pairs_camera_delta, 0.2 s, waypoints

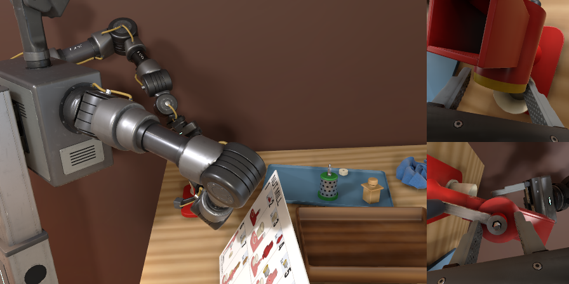R -46 103 1341, -22 -26 94, -53 -78 -33, 46. L -48 60 1441, 52 85 8, -84 49 21, 73. Base. Camera 769, -4 -92 -40

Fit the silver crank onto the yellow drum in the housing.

R: position x=+0 y=+0 z=+0 | L: position x=+0 y=+0 z=+0 rotation rx=+0.1 ry=+0.1 rz=+0.1 grip=+12 | base forward=+0 left=+0 turn_left=+0.0
